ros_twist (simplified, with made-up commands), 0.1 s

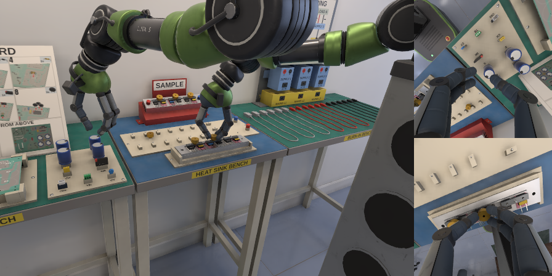R 393 52 58, -1 -1 -100, -28 -96 1, 12, tips 0 -15 145, 12 14 146, -12 13 147. L 432 365 112, 0 -1 -100, 70 71 0, 24, tips 0 21 146, 12 -20 147, -12 -20 146. Base. Camera -219 439 392, 77 -46 -43, -48 -87 7

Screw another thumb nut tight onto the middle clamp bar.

right_twist: {linear: {x: 0.010, y: 0.008, z: 0.011}, angular: {x: -0.01, y: -0.01, z: -0.97}}
right_gripper: {position: 0.000}
right_thumb: {thumb_x: 0.000, thumb_y: 0.000, thumb_z: 0.000}
right_index: {index_x: 0.000, index_y: 0.000, index_z: 0.000}
right_middle: {middle_x: 0.000, middle_y: 0.000, middle_z: 0.000}
left_twist: {linear: {x: 0.000, y: 0.000, z: 0.000}, angular: {x: 0.00, y: 0.00, z: 0.00}}
left_gripper: {position: 0.024}
left_thumb: {thumb_x: 0.000, thumb_y: 0.000, thumb_z: 0.000}
left_index: {index_x: 0.000, index_y: 0.000, index_z: 0.000}
left_middle: {middle_x: 0.000, middle_y: 0.000, middle_z: 0.000}
cmd_vel: {linear: {x: 0.000, y: 0.000}, angular: {z: 0.00}}
